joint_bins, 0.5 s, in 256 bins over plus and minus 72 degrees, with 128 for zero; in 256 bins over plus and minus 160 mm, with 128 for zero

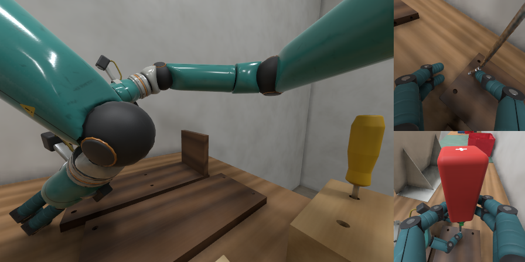R joints 96 59 -63 92 136 -52 27, 528 12 189, -11 87 -48, 99 14 4, 35, tips 0 -24 143, 12 28 147, -12 28 147. L joints 130 17 -116 106 -118 91 74, 506 23 34, 70 38 -60, 58 -80 18, 55, tips 0 37 145, 12 -35 147, -12 -35 147. Torso joints 394. Base. Camera 173 -52 200, 82 -56 -14, -57 -83 0

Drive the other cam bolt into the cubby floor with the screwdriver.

128 128 128 128 128 128 129 40 128 128 128 128 129 129 128 128 128 128 128 128 129 128 128 129 109 128 128 129 128 128 128 128 128 128 128 128 128 128
